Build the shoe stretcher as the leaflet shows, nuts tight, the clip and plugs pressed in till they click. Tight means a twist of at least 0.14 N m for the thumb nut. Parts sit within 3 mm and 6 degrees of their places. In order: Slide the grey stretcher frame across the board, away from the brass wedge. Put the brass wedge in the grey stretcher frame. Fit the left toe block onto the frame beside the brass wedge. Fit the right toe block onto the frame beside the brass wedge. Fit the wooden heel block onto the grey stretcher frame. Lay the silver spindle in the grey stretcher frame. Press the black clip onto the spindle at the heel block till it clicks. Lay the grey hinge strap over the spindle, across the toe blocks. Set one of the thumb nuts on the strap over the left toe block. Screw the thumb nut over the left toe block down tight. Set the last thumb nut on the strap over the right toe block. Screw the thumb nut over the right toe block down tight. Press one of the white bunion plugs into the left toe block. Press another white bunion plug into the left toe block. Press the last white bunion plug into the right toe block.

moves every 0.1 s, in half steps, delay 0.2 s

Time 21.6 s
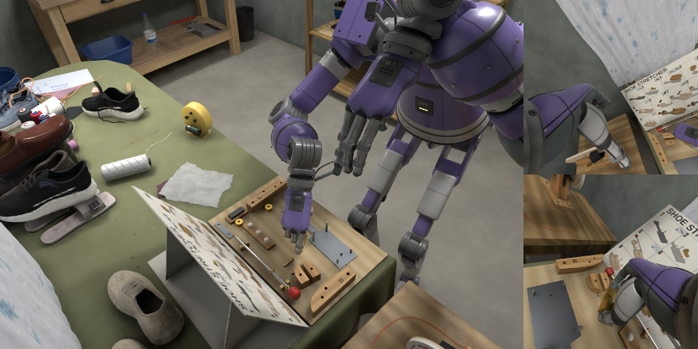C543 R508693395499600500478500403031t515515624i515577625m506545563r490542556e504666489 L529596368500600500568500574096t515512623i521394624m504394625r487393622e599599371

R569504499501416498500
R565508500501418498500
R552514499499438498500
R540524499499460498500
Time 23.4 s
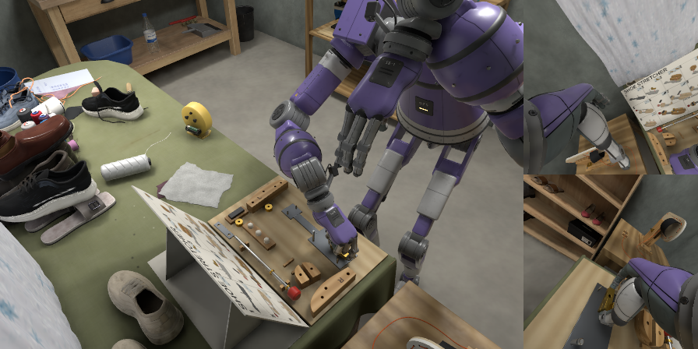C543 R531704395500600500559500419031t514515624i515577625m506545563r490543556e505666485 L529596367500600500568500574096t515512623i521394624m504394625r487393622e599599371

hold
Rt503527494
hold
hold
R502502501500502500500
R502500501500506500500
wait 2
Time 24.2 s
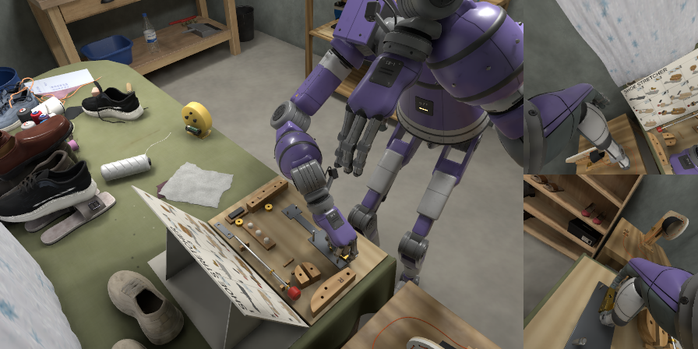C543 R531706395500600500559500419030t514515624i515577625m506545563r490543556e506666485 L529596367500600500568500574096t515512623i521394624m504394625r487393622e599599371

hold
Rt501514498i501486498
R500498500t499500500i500499500
Rt500499500i500501500
Rt500499500i500501500
Rt500499500i500502500
R500498500t500498500i500502500
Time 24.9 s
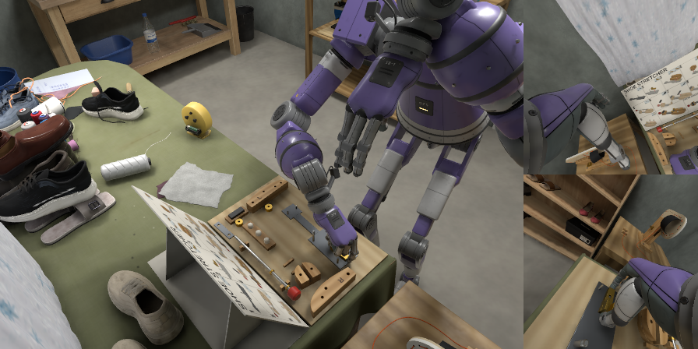C543 R531705395500600500557500418034t514513624i515579625m506545563r490543556e506667486 L529596367500600500568500574096t515512623i521394624m504394625r487393622e599599371

R500486500t501494500i501506500m500499504r500498504
R500472500t501496500i500505500m500500506r500499505
R500464500i500503500m500500506r500499505
R500466500m500500506r500499505
R500478500m500499505r500499505
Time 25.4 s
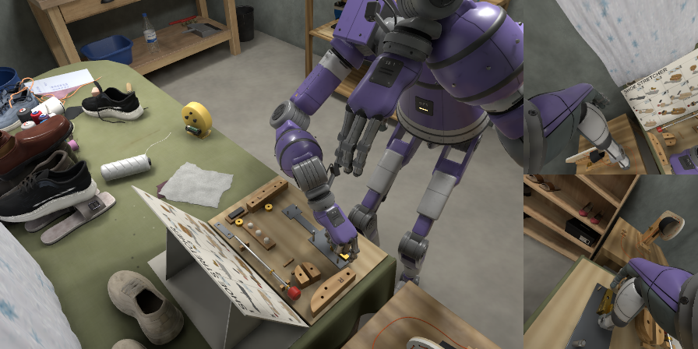C543 R531703395500600500557500418040t514509624i515584625m506544567r490542559e505666485 L529596367500600500568500574096t515512623i521394624m504394625r487393622e599599371

R500490500r500499504
Rt500501500m500500502
hold
hold
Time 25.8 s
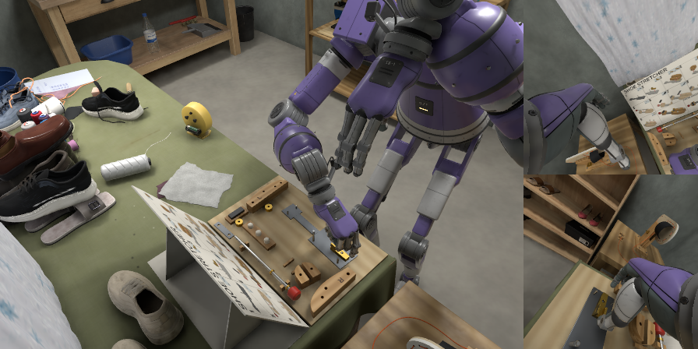C543 R531698395500600500557500418041t515508624i515585625m506543573r490541565e504664485 L529596367500600500568500574096t515512623i521394624m504394625r487393622e599599371

Rt500498500i501503500m500500504
Rt500491501i503510501m499504522
Rt500484500i506517500m498525542
Rt501483499i506516499m500549544
Rt501488498i506510498m501557527
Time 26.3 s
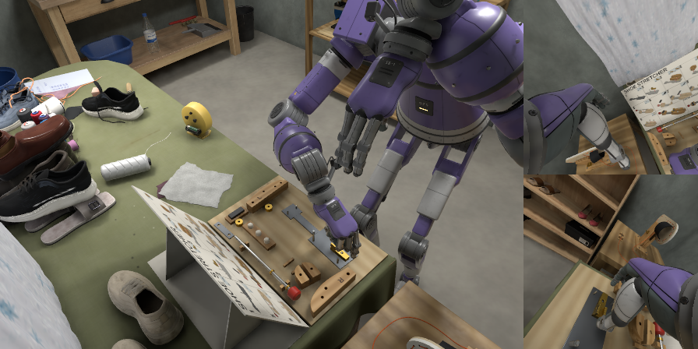C543 R531698395500600500557500418050t515503625i517592626m506544589r490540566e504664485 L529596367500600500568500574096t515512623i521394624m504394625r487393622e599599371

Rm502536508
Rm501519500
hold
hold
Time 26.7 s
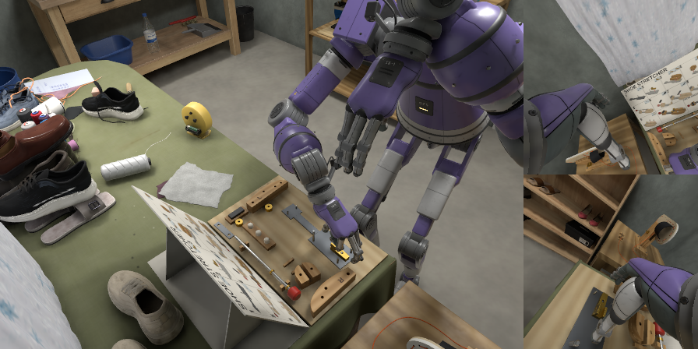C543 R531698395500600500557500418096t515488623i524605624m506601625r490540566e504664485 L529596367500600500568500574096t515512623i521394624m504394625r487393622e599599371

Rm500501500 Lr500502500
Li501500500m501500500r500520501
Li502500500r501552487
Li502500500m502500500r502562457
Lr502542447
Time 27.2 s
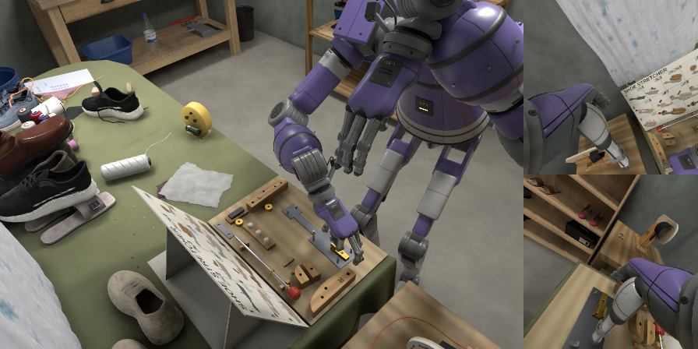C543 R531698395500600500557500418096t516488623i524606624m506607625r490540566e504664485 L529596367500600500568500574096t515512623i521394624m504394625r488399622e599599371

Lr502514461
Lr501502487
Lr500500495
R497498503t499503501i500497501m500497500 L500504500500502500500t500497501i501506501m500503500
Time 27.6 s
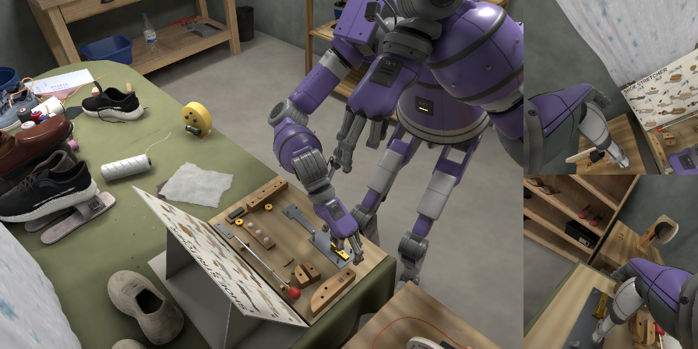C543 R531698395500600500557500418096t516488623i524606624m506607625r490540566e504664485 L529596367500600500568500574096t515512623i523394624m506394625r490460569e599599371

R485482514t499508501i500492501m500491500 L501524498500514500500t500492501i501511501m500508500r500499497e520516489
R469468528500498500500t500511501i500489501m500488500 L502550499500532500500t500488501i500514501m500512500e544528477
R446472551500496500500t500512500i500488500m500488500 L505580497500552500500t500488500i500512500m500512500e567542470
R428488569500494500500t500511500i500489500m500488500 L505602497500564500500t500489500i500511500m500512500e569566472
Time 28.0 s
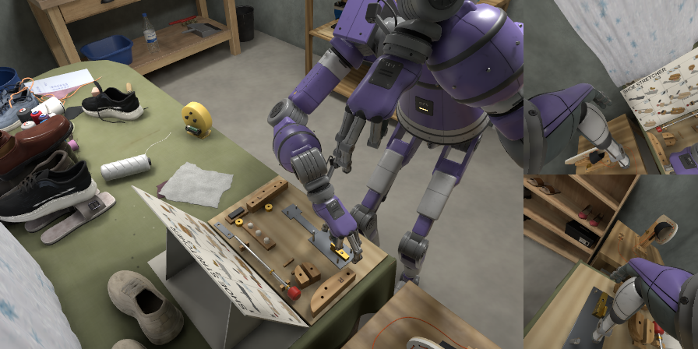C543 R529695397500600500557500418091t515493624i524599626m506601625r490540566e502663487 L529599367500600500572500569090t515507624i524403626m506399625r490460566e603602369

R418498580500494500500t500512500i500489500m500488500 L506616495502572501500t500488500i500511500m500512500e562582479
R416498580500494500500t500513500i500489500m500488500 L505618497502574501500t500488500i500505500m500512500
R417498578502494501500t500505500i500499500m500499500 L506616495502574501500t500495500i500505500m500505500
R417498576502494501500t501512499i500496499m500496499r500500498 L506614495500574500500t500496500m500505500
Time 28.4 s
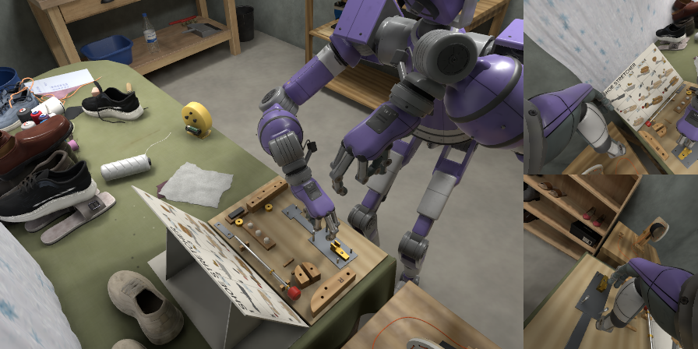C543 R517693409500600500560500420066t515506624i524586626m506587625r490540566e497660499 L530617367500600499593500536064t515494624i524416626m506413625r490460566e613612365

R417498578500494500500t500502500i500497500m500497500r500500501 L506616495500574500500t500497500m500502500
R416498580501494498500t500505500m500495500r499500500 L503618497500574500500t501481497i499509499m500510498r500500498
R418498580502494499500t501514498i499491499m500490499r500500498 L503616497500574500500t500499500i500501500m500501500r500500501
R421500577502494501500t500498500i500499500m500499500r500500501 L506616495500574500500t500503500r500500501
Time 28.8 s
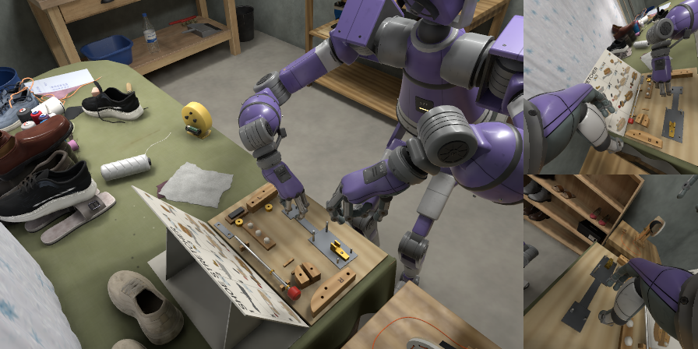C543 R497692427500600499564499423047t515517624i524579625m506580625r490540566e493654517 L531644366500600500597500477049t515485624i524421626m506421625r490460566e619631366

R428504567r500500501 L506616495500574500500t499508501r500500501
R443510554500496500500t499491501e496478528 L505612497499572502500
R468508530 L503592497499560502500
L503568497498546499500
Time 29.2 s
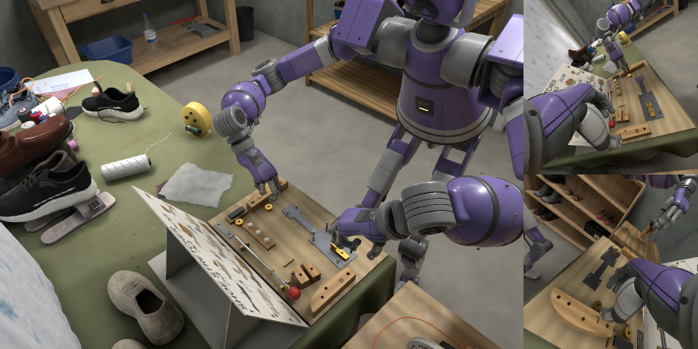C543 R483692441500600500566500425043t515519624i524577625m506577625r490540566e492650524 L532665365500600501577500436046t515484624i524422626m506422625r490460566e615638369

L502536499498524499500
hold
hold
R500500500
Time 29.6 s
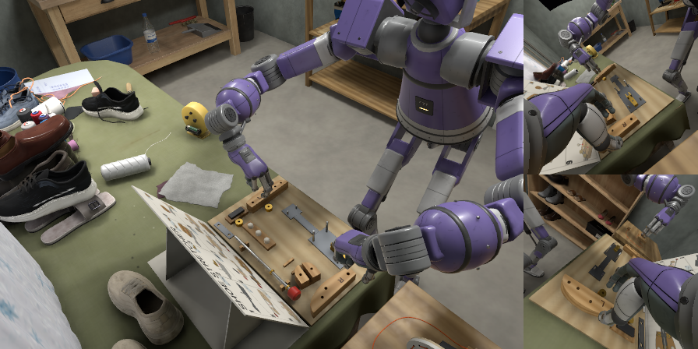C543 R479693445501600500567499426047t515515624i524578625m506578625r490540566e492648526 L533680365500600501552500415048t515485624i524422626m506422625r490460566e608641372

R500504500t500502500i500498500m500498500
R500520500t500507500i500497500
R500540500502500501500t500502500i500499500m500499500
R500548500
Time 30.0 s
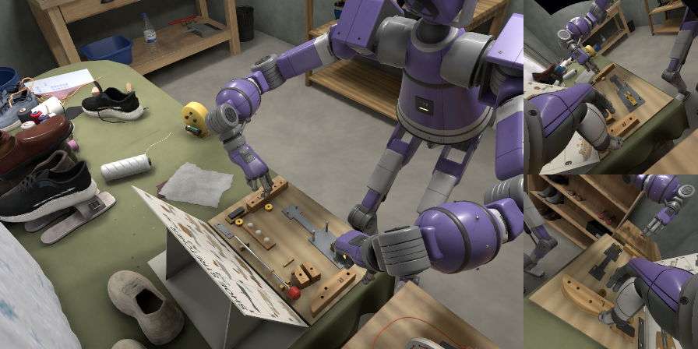C543 R479695445500600500567500426044t515518624i524576626m506576625r490540566e492649526 L533680365500600500552500415048t515485624i524422626m506422625r490460566e608641372

R500548500t500502500i500497500m500498500
R500530500t500504500i500495500m500495500
R500514500i500495500
Rt500504500i500495500m500495500
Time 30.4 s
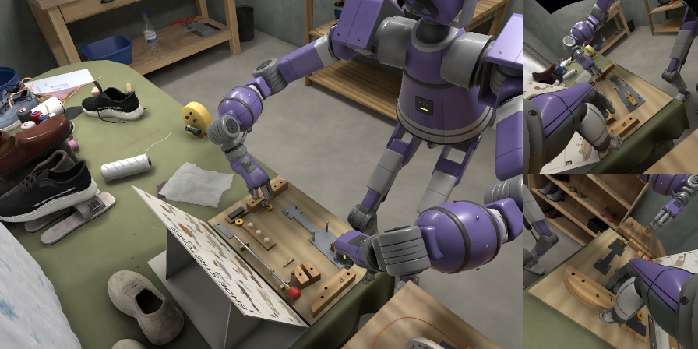C543 R479703445500600501567500426040t515519624i524575626m506575625r490540566e493651525 L533680365500600500552500415048t515485624i524422626m506422625r490460566e608641372

Rt500504500i500495500m500496500
Rt500504500i500494500m500496500
Rt500501500i500499500m501500500
Rt501512497i499495498m500496498r500500499
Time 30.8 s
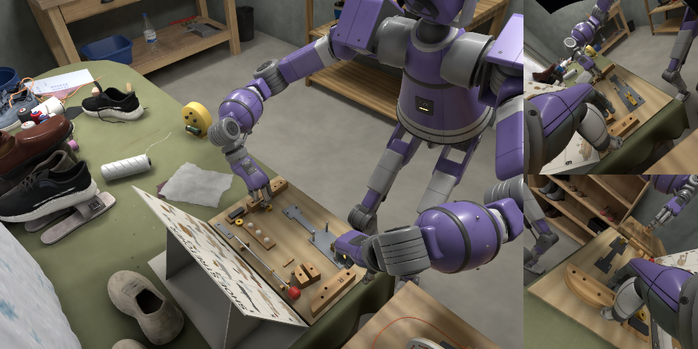C543 R479704445500600501567500426032t515523625i524569626m506570625r490540566e494652525 L533680365500600500552500415048t515485624i524422626m506422625r490460566e608641372

Rt502523494i499490497m500491497r500500497
Rt503529490i498486495m499487495
Ri498485496r500500497
R500496500t503528491i498484496m499487496r500500497
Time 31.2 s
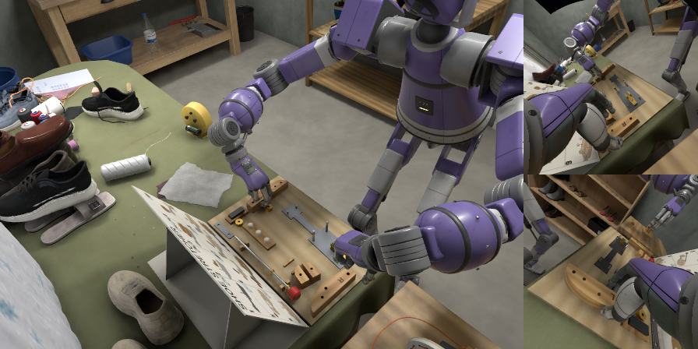C543 R479704445500600501567500426029t515525624i524569625m507569625r490540564e494652525 L533680365500600500552500415048t515485624i524422626m506422625r490460566e608641372

R500482500
R502462499r500501497
R515442492500510500500
R529430479500524500500m500487495r500501497
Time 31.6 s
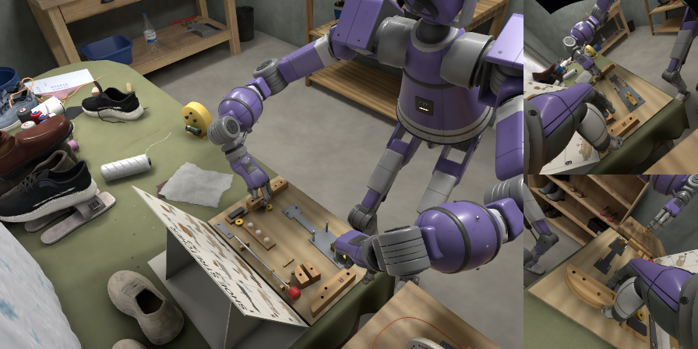C543 R479702445500600501567500426028t515525624i524568626m506568625r490540561e493651525 L533680365500600500552500415048t515485624i524422626m506422625r490460566e608641372

R550450465500548500500 L500500500
R568476451500568500500
R583494445500578500500m499487495r500501498
R589496438498582499500
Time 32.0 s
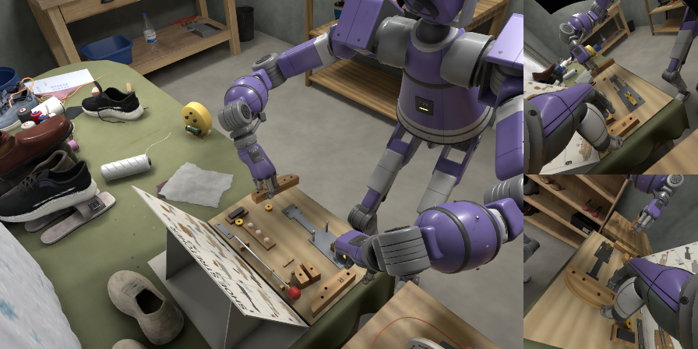C543 R487691440500600501548501412028t515525624i524568626m507568625r490542558e493648528 L533680365500600500552500415048t515485624i524422626m506422625r490460566e608641372

R587498438498580499500
R587498438498582499500
R583496437498582499500
R586496435498584499500
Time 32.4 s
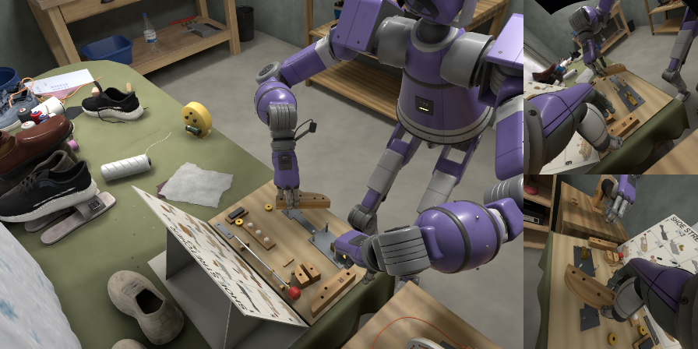C543 R504690427500600501493501400028t515525624i524568626m506568625r490543556e495655525 L533680365500600500552500415048t515485624i524422626m506422625r490460566e608641372

R583496437500582500500
R582498441500580500500
R568506451502566501500
R549512466501546502500
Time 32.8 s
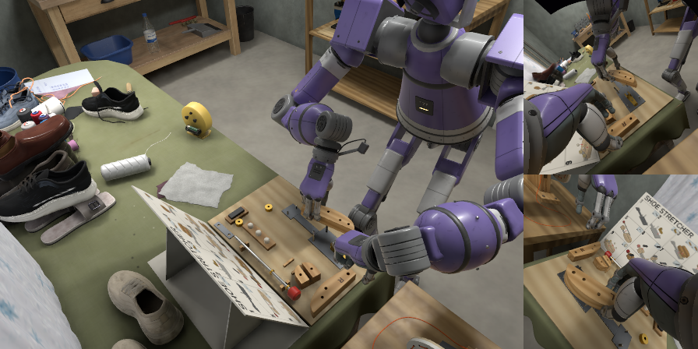C543 R521689415501600500440500420028t515525624i524568626m506568625r490543556e507671502 L533680365500600500552500415048t515485624i524422626m506422625r490460566e608641372

R523512484501524502500
hold
R500502500
hold
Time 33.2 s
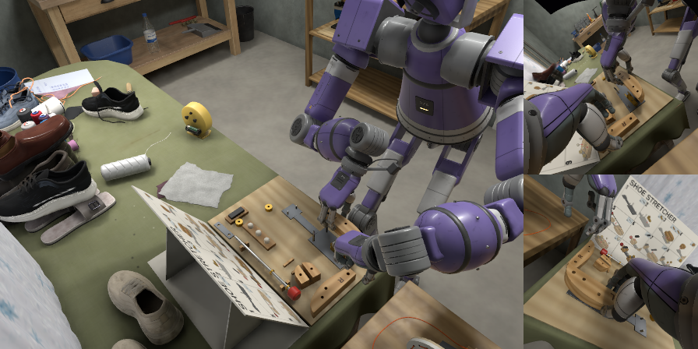C543 R530691409500600500419500441028t515525624i524568626m506568625r490543556e520677484 L533680365500600500552500415048t515485624i524422626m506422625r490460566e608641372

hold
R498502501497498497500
R498506501493498494500
R498520501493500494500
R499532502e498508520
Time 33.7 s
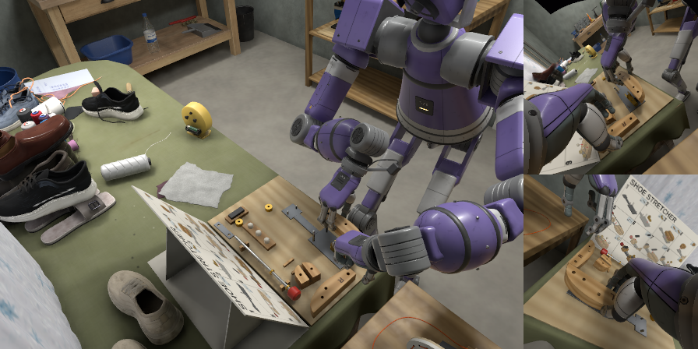C543 R530691408500600500420500440028t515525624i524568626m506568625r490543556e520677484 L533680365500600500552500415048t515485624i524422626m506422625r490460566e608641372

R499538502e498506520
R500536500
R500526500
R500514500
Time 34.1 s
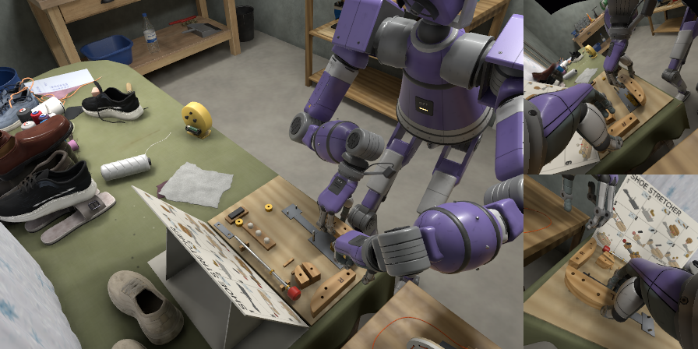C543 R530697409503600497420500440028t515525624i524568626m506568625r490543556e519678488 L533680365500600500552500415048t515485624i524422626m506422625r490460566e608641372

R500506500
R500506500
R500512500
R500516500
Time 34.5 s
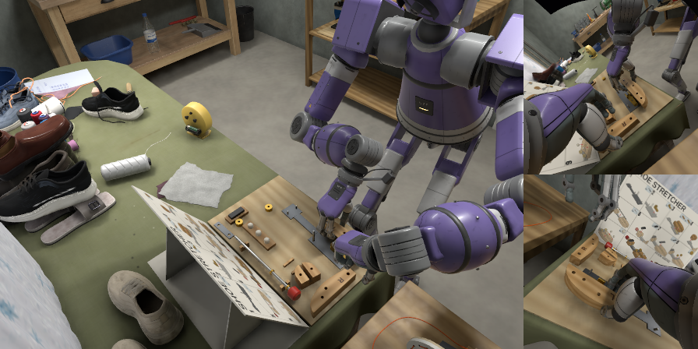C543 R530701409503600497420500440028t515525624i524568626m506568625r490543556e520679490 L533680365500600500552500415048t515485624i524422626m506422625r490460566e608641372

R500512500
hold
hold
R493502523
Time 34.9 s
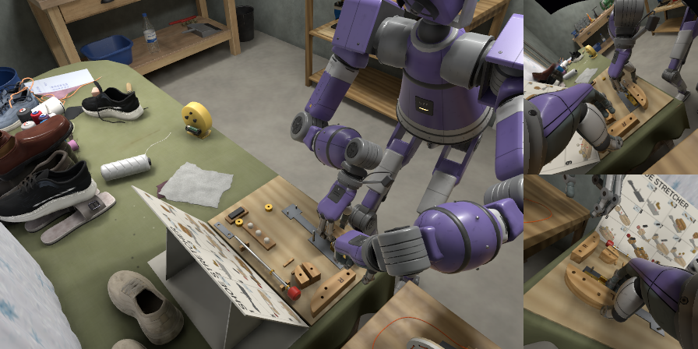C543 R530703409503600497420500440028t515525624i524568626m506568625r490543556e520680491 L533680365500600500552500415048t515485624i524422626m506422625r490460566e608641372

R487500546
R479500571
R473502584e471492585
R473502592e468484595
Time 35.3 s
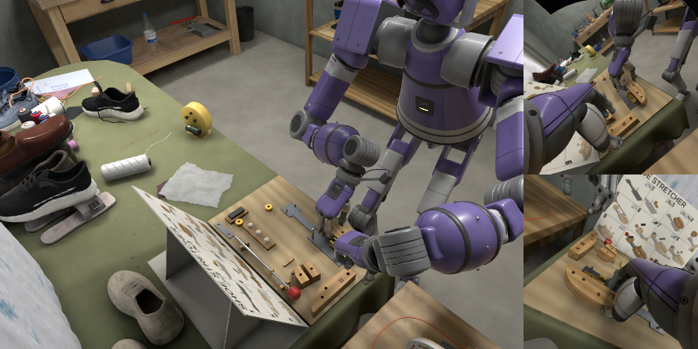C543 R529703412503600497420500440028t515525624i524568626m506568625r490543556e519680495 L533680365500600500552500415048t515485624i524422626m506422625r490460566e608641372

R475502586
R479500573
R484500556
R491502531
